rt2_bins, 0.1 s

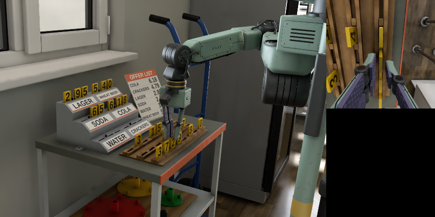R 550 22 66, 0 0 -100, -99 -17 0, 16. Base. Camera -98 968 485, 57 -77 -28, -80 -60 5

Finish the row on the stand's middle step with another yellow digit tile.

0 128 128 124 128 128 128 221 128 128 128
